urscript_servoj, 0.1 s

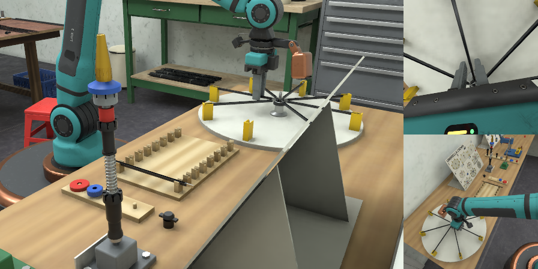R joints -25 7 107 0 66 8, 641 269 50, 0 0 -100, -29 96 0, 18. Camera 1351 -613 403, -67 63 -39, 68 73 2
servoj([-0.4340, 0.1207, 1.8658, 0.0002, 1.1528, 0.1442])
rq_move(213)

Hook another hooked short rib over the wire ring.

servoj([-0.4344, 0.1193, 1.8648, 0.0000, 1.1544, 0.1448])
